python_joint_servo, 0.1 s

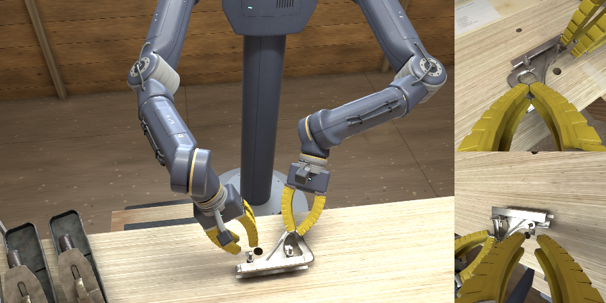R joints 73 16 -56 44 -131 100 -14, 813 -136 58, 9 43 -90, 9 -90 -42, 20. L joints 69 18 -80 84 -163 69 32, 778 -15 34, 66 -27 -70, -38 -92 0, 0. Camera 1345 -196 880, -70 3 -71, 5 100 -1
right.servo_j([1.277, 0.278, -0.972, 0.764, -2.292, 1.738, -0.244])
right.gripper.move(0.020)
left.servo_j([1.205, 0.316, -1.391, 1.470, -2.837, 1.209, 0.553])
left.gripper.move(0.000)

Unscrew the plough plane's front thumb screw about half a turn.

right.servo_j([1.274, 0.276, -0.972, 0.761, -2.292, 1.732, -0.244])
right.gripper.move(0.019)
left.servo_j([1.199, 0.316, -1.391, 1.467, -2.842, 1.203, 0.555])
